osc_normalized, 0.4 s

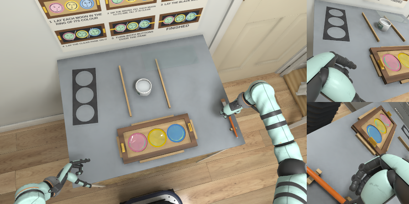R 474 -396 49, 0 -20 -98, 1 98 -20, 18, tips 13 2 104, 16 32 94, 4 34 92. L 370 210 111, -24 -80 -55, -92 1 39, 61, tips 13 11 103, 13 -89 104, 5 -37 63. Base. Camera 270 50 980, 33 -14 -93, -24 -97 6

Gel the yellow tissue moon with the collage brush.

[0.005, -0.007, -0.006, -0.010, -0.010, 0.015, 0.53, 0.000, 0.000, 0.000, 0.000, 0.000, 0.000, 0.000, 0.000, 0.000, -0.004, 0.002, 0.000, -0.012, -0.002, -0.007, -0.52, 0.000, 0.000, 0.000, 0.000, 0.000, 0.000, 0.000, 0.000, 0.000, 0.000, 0.000, 0.000]
